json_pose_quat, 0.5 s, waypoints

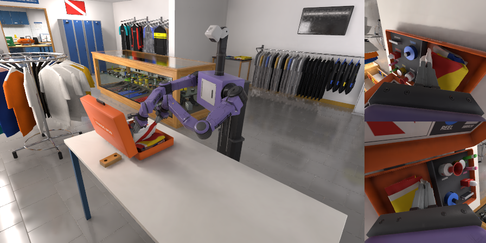R 634 -56 142, 32 -34 -88, 25 -87 43, 4. L 463 -124 162, 26 -45 -85, -28 81 -51, 3. Base. Camera 833 1196 776, -36 -84 -41, -92 39 2
{"right": {"position": [0.634, -0.056, 0.142], "rotation": [0.202, 0.957, 0.161, 0.133], "gripper": 0.004}, "left": {"position": [0.463, -0.124, 0.162], "rotation": [0.091, -0.172, 0.947, -0.255], "gripper": 0.003}, "base": [0.000, 0.000, 0.000]}

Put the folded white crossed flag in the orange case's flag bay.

{"right": {"position": [0.615, -0.009, 0.116], "rotation": [0.193, 0.957, 0.162, 0.144], "gripper": 0.005}, "left": {"position": [0.443, -0.078, 0.135], "rotation": [0.074, -0.177, 0.956, -0.224], "gripper": 0.005}}
